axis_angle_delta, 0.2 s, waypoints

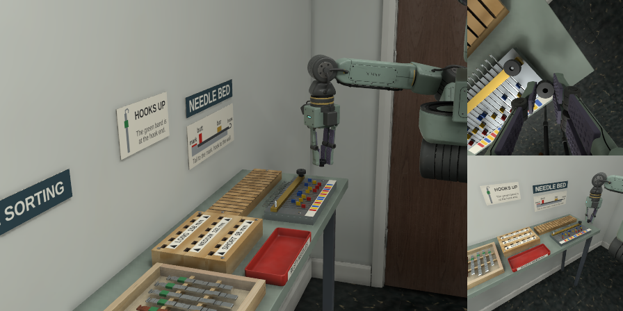R 555 -218 82, 0 0 -100, -64 -76 0, 23. Base. Camera 220 1232 523, 37 -89 -28, -93 -37 -3

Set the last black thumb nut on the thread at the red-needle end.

position: 0.5 3.0 0.0; rotation: 0.01 -0.01 1.00 27.2; gripper: 0.0
base: 0.0 0.0 0.0
